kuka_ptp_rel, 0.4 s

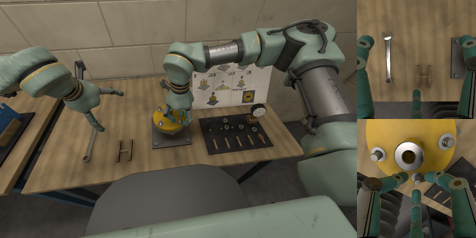R joints 100 24 -101 110 -113 96 -38, 439 -63 960, 0 0 -100, 8 -100 0, 32, tips 0 -24 147, 21 12 147, -21 12 147. L joints 108 51 -101 132 -138 97 -7, 478 215 1030, 48 0 -88, 43 -87 23, 142, tips 0 82 147, 71 -41 147, -71 -41 147. Torso joints 363. Base. Head -8 52. Camera 101 -10 1391, 61 -9 -79, -14 -99 0

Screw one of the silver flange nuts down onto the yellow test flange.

R: PTP_REL {A1 4.46, A2 5.05, A3 -0.75, A4 4.10, A5 -1.23, A6 1.19, A7 -1.65}
R: GRIP(32.0)
L: PTP_REL {A1 0.03, A2 -0.08, A3 0.00, A4 0.02, A5 -0.02, A6 0.06, A7 0.06}
L: GRIP(141.7)
